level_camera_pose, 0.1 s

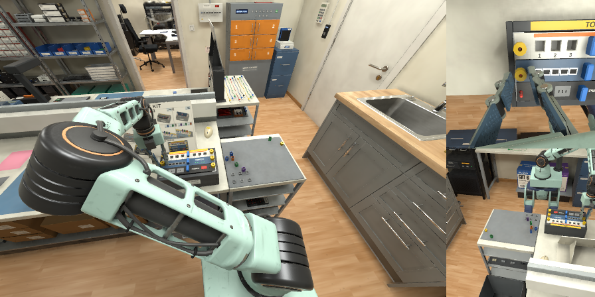R -287 541 433, 1 100 -1, 93 -1 37, 28. Base. Camera 677, 0 72 69, 100 0 0
R428635358501600499593499537028 B500500500

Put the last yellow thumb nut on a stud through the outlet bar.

R429633359501600499593499537028
